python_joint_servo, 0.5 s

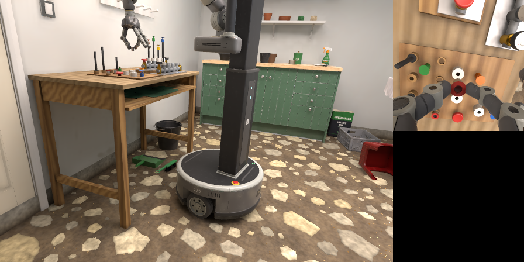R joints -53 41 -45 93 10 75 139, 588 210 1019, -6 -2 -100, -94 -33 6, 20, tips 0 -23 175, 30 101 174, 0 20 177, -30 103 173. Torso joints 802. Base. Camera -606 1357 999, 48 -81 -32, -85 -52 5
arm.servo_j([-0.926, 0.710, -0.784, 1.621, 0.176, 1.304, 2.424])
arm.gripper.move(0.020)
arm.move_thumb(0.000, -0.023, 0.175)
arm.move_index(0.030, 0.101, 0.174)
arm.move_middle(0.000, 0.020, 0.177)
arm.move_ring(-0.030, 0.103, 0.173)
torso.move(0.802)
base.move(0.000, 0.000, 0.000)

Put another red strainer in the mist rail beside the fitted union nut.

arm.servo_j([-0.925, 0.500, -0.941, 1.816, 0.057, 1.329, 2.426])
arm.gripper.move(0.005)
arm.move_thumb(0.000, -0.017, 0.173)
arm.move_index(0.030, 0.096, 0.176)
arm.move_middle(0.000, 0.010, 0.174)
arm.move_ring(-0.030, 0.108, 0.170)
